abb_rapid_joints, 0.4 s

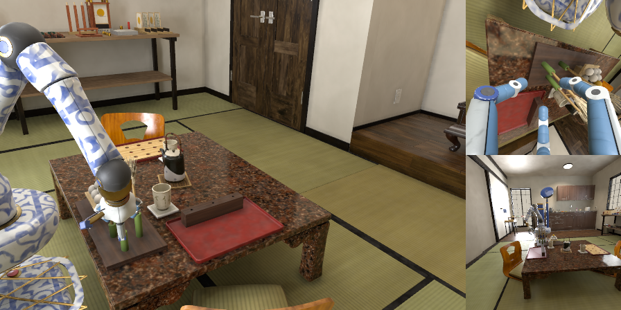R joints 37 30 -12 120 39 57 -153, 361 -158 523, 14 52 -84, 22 82 53, 60, tips 0 -38 147, 33 19 147, -32 19 147. Torso joints 159. Base. Camera 150 -1015 1099, 51 76 -40, 83 -55 2
MoveAbsJ [37.3,29.6,-11.7,120.3,39.3,57.5,-153.0], vmax, fine, tool0;
g_MoveTo 59.6;
Set_thumb [0.0,-37.9,146.6];
Set_index [33.1,18.9,147.1];
Set_middle [-32.4,18.7,146.8];
Set_torso [158.5];
Set_base [0.0,0.0,0.0];

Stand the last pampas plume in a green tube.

MoveAbsJ [36.8,29.2,-14.9,117.9,38.0,61.4,-153.1], vmax, fine, tool0;
g_MoveTo 59.9;
Set_thumb [0.0,-38.3,146.5];
Set_index [33.3,18.9,147.1];
Set_middle [-32.6,18.7,146.8];
